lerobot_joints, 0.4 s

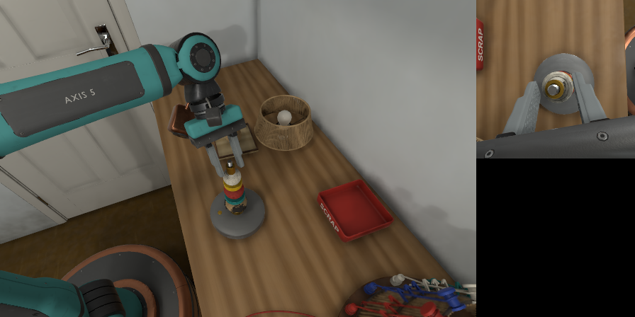R joints -32 -11 107 -27 89 -79, 508 162 1017, 18 -43 -88, -92 -39 0, 38. Camera 518 -183 1441, 2 65 -76, 99 -12 -7
{"j1.pos": -32.3, "j2.pos": -11.1, "j3.pos": 107.5, "j4.pos": -27.4, "j5.pos": 88.7, "j6.pos": -79.0, "grip.pos": 35}

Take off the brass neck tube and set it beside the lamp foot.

{"j1.pos": -32.5, "j2.pos": -11.1, "j3.pos": 107.6, "j4.pos": -27.8, "j5.pos": 88.4, "j6.pos": -78.7, "grip.pos": 13}
